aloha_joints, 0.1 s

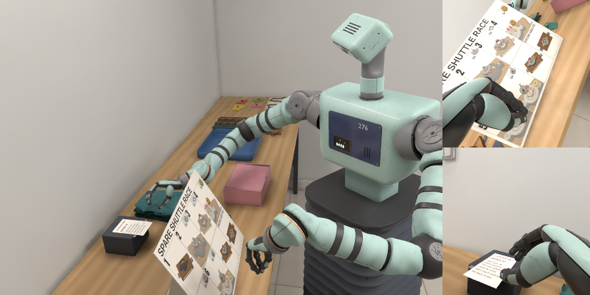R joints 17 61 -28 95 -12 -38 142, 580 -417 132, 74 28 -61, 61 -68 42, 24, tips 13 21 105, 18 57 106, 3 57 105. L joints 52 34 -34 90 97 -89 1, 514 74 157, 0 0 -100, -31 95 0, 0, tips 12 -36 104, 19 -42 105, 3 -41 105. Torso joints 289. Base. Camera 979 665 821, -49 -77 -40, -83 56 -6
[0.903, 0.591, -0.597, 1.580, 1.700, -1.551, 0.014, 0.00, 0.012, -0.036, 0.104, 0.019, -0.042, 0.105, 0.003, -0.041, 0.105, 0.293, 1.065, -0.483, 1.653, -0.205, -0.657, 2.481, 0.29, 0.013, 0.021, 0.105, 0.018, 0.057, 0.106, 0.003, 0.057, 0.105, 0.289, 0.000, 0.000, 0.000]

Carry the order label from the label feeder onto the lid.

[0.905, 0.592, -0.597, 1.579, 1.701, -1.552, 0.015, 0.00, 0.012, -0.038, 0.102, 0.018, -0.040, 0.104, 0.003, -0.040, 0.105, 0.298, 0.995, -0.483, 1.616, -0.349, -0.662, 2.513, 0.29, 0.013, 0.021, 0.105, 0.018, 0.057, 0.106, 0.003, 0.058, 0.105, 0.288, 0.000, 0.000, 0.000]
